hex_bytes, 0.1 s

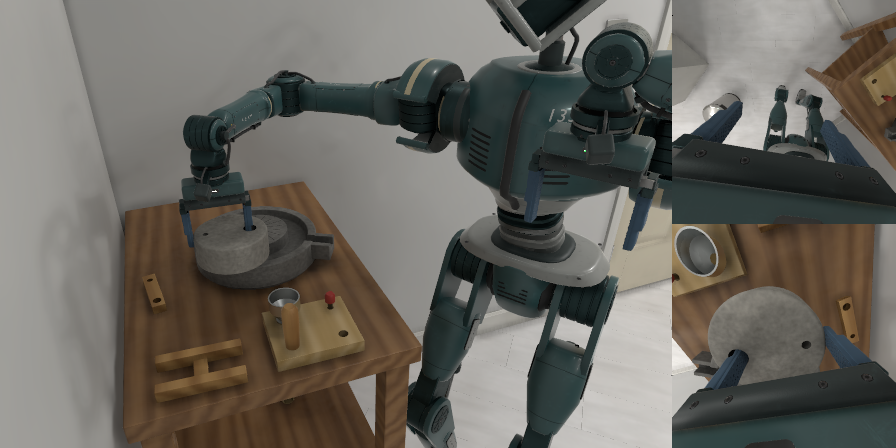R -241 515 881, -1 100 -1, -96 -1 -27, 100. L 300 334 578, 0 100 0, -79 0 62, 110. Base. Camera 666, -1 49 87, 100 3 0

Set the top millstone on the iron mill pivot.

70F7AB7C57F27EC8962DC800800800800800800000800800800
